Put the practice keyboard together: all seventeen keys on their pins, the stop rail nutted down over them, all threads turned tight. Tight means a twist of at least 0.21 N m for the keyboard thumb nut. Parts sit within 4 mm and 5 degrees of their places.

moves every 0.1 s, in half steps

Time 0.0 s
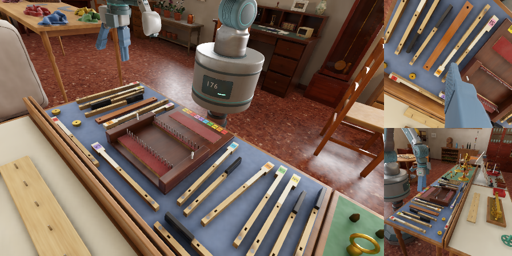C537 R446563424500600500592500460090e507436463

R502498501
B504503500
B514511500
B527522500
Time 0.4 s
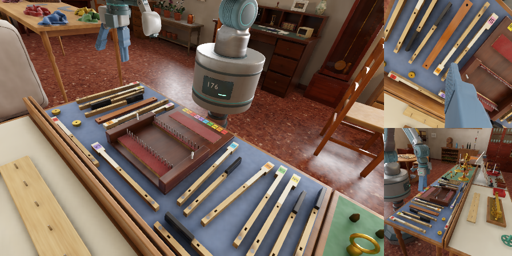C537 R447563421501600500592499460090e508436460

B538530500
B541534499
B538531499
B529523500
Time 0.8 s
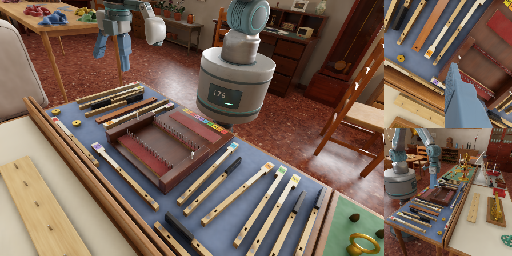C537 R452563401501600501592500460090e513436441

B516512500
R501496507
hold
hold
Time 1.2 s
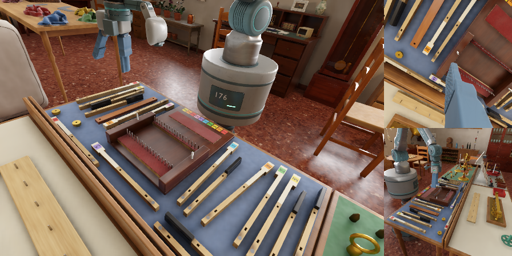C537 R453563399501600500592500460090e514436437

hold
hold
hold
hold
R501498507
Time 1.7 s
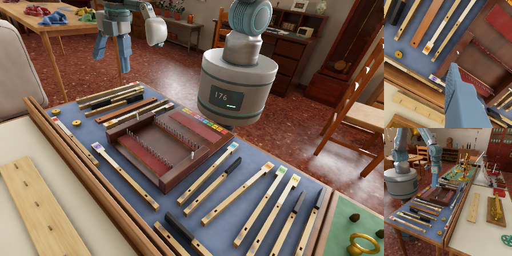C537 R453563398501600500592500460090e514436437

R497498516500502500500
R488504541500506500500
R478512565500510500460
R471532586500512500460
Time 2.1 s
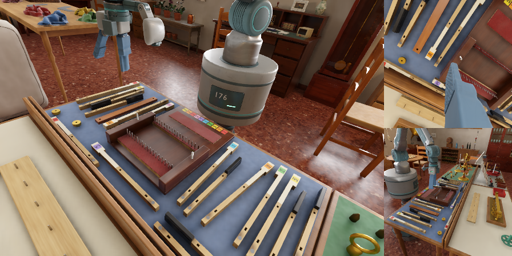C537 R450564406501600500590499457090e512436440

R468550591499514502460
R470566592499514502460
R472572588502514501460
R471574586502512501500
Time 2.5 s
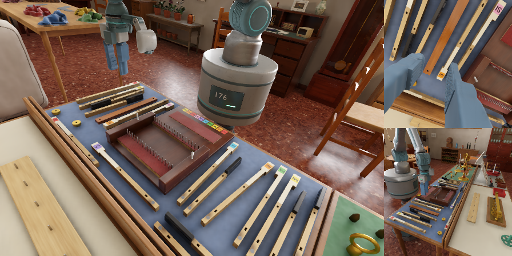C537 R444577423501600499586499448028e503441445

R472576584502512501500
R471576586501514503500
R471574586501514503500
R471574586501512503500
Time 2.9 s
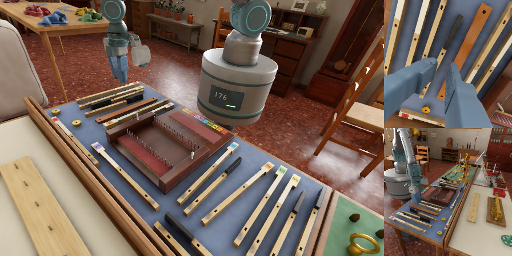C537 R437593440501600500580499441018e491449451

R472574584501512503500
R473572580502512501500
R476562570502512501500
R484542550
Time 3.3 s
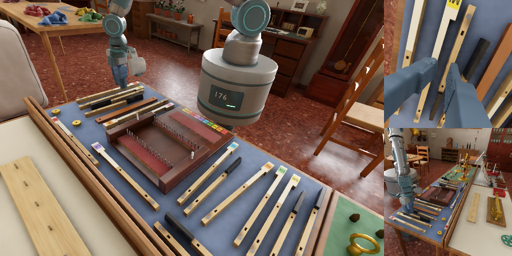C537 R432607456501600500575499434018e480460460

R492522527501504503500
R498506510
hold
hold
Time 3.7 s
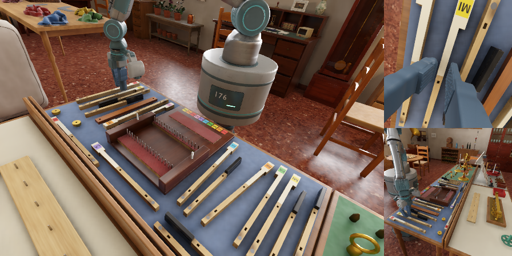C537 R430611459500600500574500433018e478463462

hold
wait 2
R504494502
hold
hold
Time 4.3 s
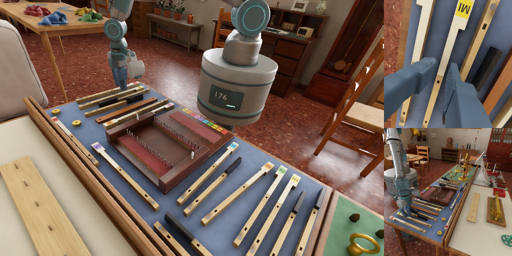C537 R430610460500600500574500433018e478463462

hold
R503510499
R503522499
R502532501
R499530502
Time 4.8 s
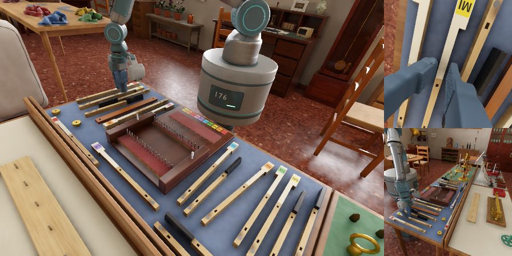C537 R430614459500600500574500433018e476465462

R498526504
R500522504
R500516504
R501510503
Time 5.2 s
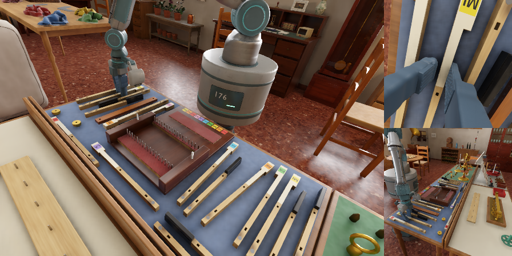C537 R430619460500600500574500433018e473470462

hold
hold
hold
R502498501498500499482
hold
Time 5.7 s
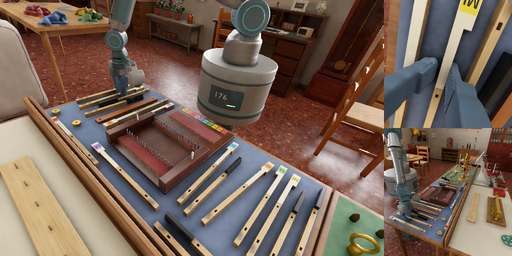C537 R430620460500600500574500433018e473470462

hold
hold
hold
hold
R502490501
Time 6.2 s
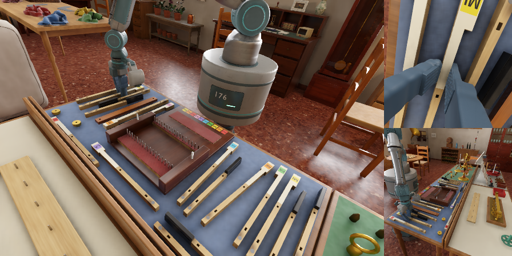C537 R430620460500600500574499433012e473470462

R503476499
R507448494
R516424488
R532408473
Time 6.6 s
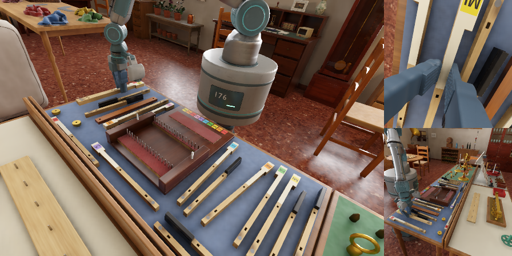C537 R431612459500600500574500433012e477463462

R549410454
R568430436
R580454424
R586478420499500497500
